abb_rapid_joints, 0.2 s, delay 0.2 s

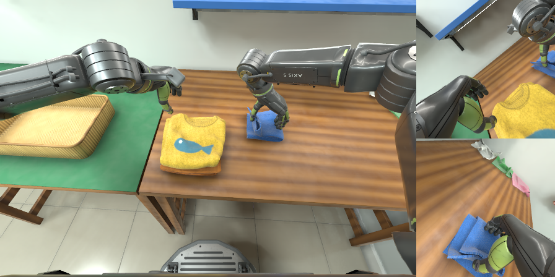R joints 102 22 -116 79 -92 97 -33, 536 -199 41, 1 10 -99, -5 -99 -10, 70, tips 15 4 124, 21 89 125, 4 89 125, -12 90 122, -27 89 109. L joints 92 46 -82 122 55 -73 68, 492 97 162, 16 -12 -98, -96 22 -18, 49, tips 15 -15 124, 21 -79 126, 4 -80 125, -12 -80 122, -28 -82 109. Torso joints 306. Base. Head 0 52. Camera 98 0 488, 62 0 -78, 0 -100 0
T_ROB_R: MoveAbsJ [101.6,22.3,-115.9,79.4,-92.4,97.3,-33.1], vmax, fine, tool0;
T_ROB_R: g_MoveTo 70.0;
T_ROB_R: Set_thumb [15.0,4.3,124.2];
T_ROB_R: Set_index [20.7,89.4,125.0];
T_ROB_R: Set_middle [3.8,89.3,125.0];
T_ROB_R: Set_ring [-12.4,90.0,121.8];
T_ROB_R: Set_little [-26.6,88.9,109.2];
T_ROB_L: MoveAbsJ [91.7,46.2,-81.6,122.0,54.6,-72.7,68.2], vmax, fine, tool0;
T_ROB_L: g_MoveTo 49.5;
T_ROB_L: Set_thumb [15.0,-14.8,124.2];
T_ROB_L: Set_index [20.7,-79.0,125.6];
T_ROB_L: Set_middle [3.9,-79.6,125.1];
T_ROB_L: Set_ring [-12.4,-80.3,121.8];
T_ROB_L: Set_little [-27.5,-81.9,108.8];
Set_torso [305.9];
Set_base [0.0,0.0,0.0];
Set_head [-0.1,51.5];

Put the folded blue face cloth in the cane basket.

T_ROB_R: MoveAbsJ [101.5,21.6,-115.7,79.1,-92.2,97.5,-32.8], vmax, fine, tool0;
T_ROB_R: g_MoveTo 70.2;
T_ROB_R: Set_thumb [15.1,4.3,124.2];
T_ROB_R: Set_middle [3.8,89.4,125.0];
T_ROB_R: Set_ring [-12.5,90.0,121.4];
T_ROB_R: Set_little [-27.3,92.1,108.0];
T_ROB_L: g_MoveTo 49.3;
T_ROB_L: Set_thumb [15.1,-14.6,124.2];
T_ROB_L: Set_index [21.1,-79.1,125.5];
T_ROB_L: Set_middle [4.0,-79.0,125.2];
T_ROB_L: Set_ring [-12.4,-80.3,121.7];
T_ROB_L: Set_little [-27.7,-82.1,109.3];
Set_head [0.1,51.5];
